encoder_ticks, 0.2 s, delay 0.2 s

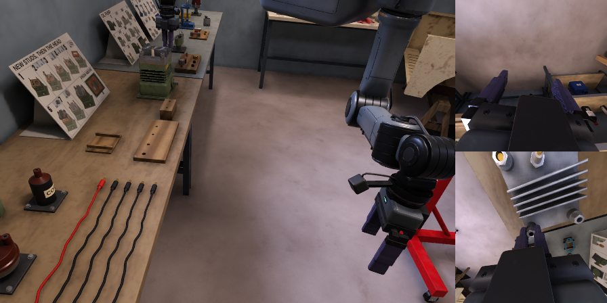R joints 66 124 -123 85 -37 17 22, -52 -738 214, 0 0 -100, 54 -84 0, 16. L joints -3 -2 30 113 20 -105 69, 361 441 192, 13 -4 -99, 87 48 9, 94. Torso joints 627. Base. Camera 881 488 673, -63 -54 -57, -69 72 8
2799,3462,643,3012,1623,2246,2299,16,2016,2024,2395,3333,2275,850,2832,94,627,0,0,2048

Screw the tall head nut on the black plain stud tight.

2947,3513,660,2990,1477,2179,2797,0,2017,2024,2394,3333,2274,850,2832,94,627,0,0,2048
